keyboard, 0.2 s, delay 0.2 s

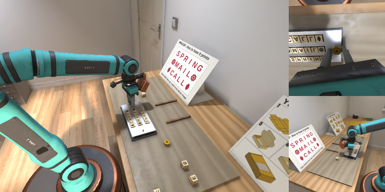R -87 542 695, 0 100 0, -50 0 87, 33. Camera 1419, -1 58 81, 100 2 0

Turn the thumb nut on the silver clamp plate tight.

> w1 q23
